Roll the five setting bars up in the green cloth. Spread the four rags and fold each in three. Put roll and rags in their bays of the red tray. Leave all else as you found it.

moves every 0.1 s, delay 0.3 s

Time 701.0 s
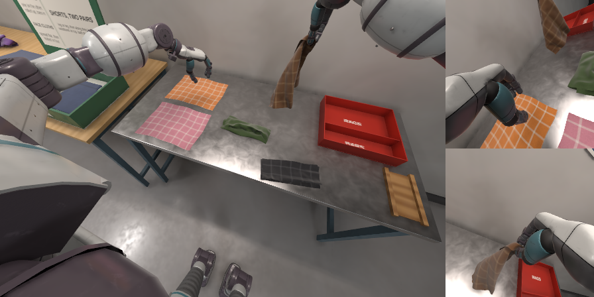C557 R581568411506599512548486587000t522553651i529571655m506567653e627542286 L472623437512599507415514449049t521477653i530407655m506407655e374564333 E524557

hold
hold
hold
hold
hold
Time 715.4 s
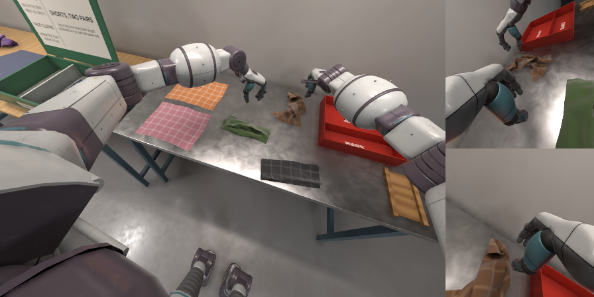C557 R618639435509596527528472592046t521525653i530591655m506591655e622575283 L541642421502600501407502463045t522474653i530410655m506409655e421576352 E524557

R502498486495498502500 L514500498
R500500481495498501500 L514500498500499500500
R499501476495497501500 L514500497
R497501471495496501500e519495481 L514499497500499500500
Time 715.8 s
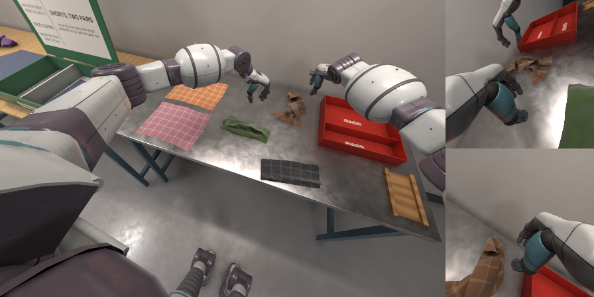C557 R620633431506598519526480594047t521524653i530592655m506592655e626571282 L546643420502600501407502462045t522474653i530410655m506409655e425577353 E524557

R496502468495496502500e520495479 L515500497
R494502466495497502500e520496477 L514500498501499500500
R493503466495497501500 L513501498
R493502467495496501500 L512501498500499500500
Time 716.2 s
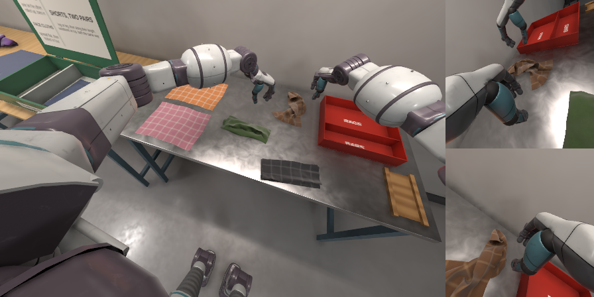C557 R619633421504599513522486596048t522524653i530592655m506592655e632569275 L552643419502600500408502461045t522474653i530410655m506409655e429577354 E524557

R493501468496496501500 L511500499e509497502
R494502470496497501500 L509500499500499500500
R495502474496498501500 L509499498
R496502480497498502500 L507499498
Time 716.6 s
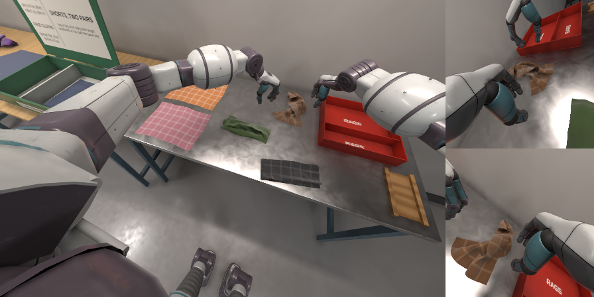C557 R616634407502600507518493598048t522524653i530592655m506592655e640568266 L558643419502600501408502460045t522474653i530410655m506409655e434578354 E524557

R496501486 L505500500
R498501493498499501500
R499500498
hold
